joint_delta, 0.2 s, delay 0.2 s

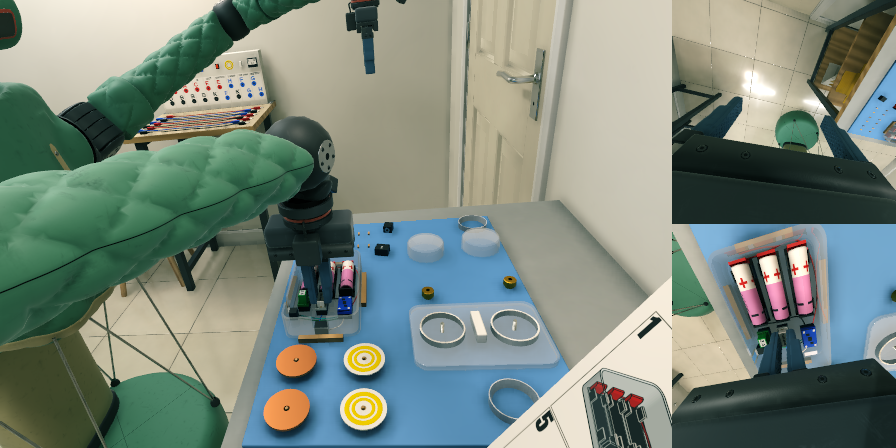R joints 114 53 -111 120 -79 82 -25, 657 -229 39, 0 0 -100, 100 -3 0, 9. L joints 127 52 -109 97 113 -98 43, 762 339 259, 0 0 -100, 0 -100 0, 110. Torso joints 453. Base. Camera 738 -693 402, -9 87 -48, 99 4 -11

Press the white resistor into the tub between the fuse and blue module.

R493500497500494494501491 L499499500498500500499500 T499 B500500500
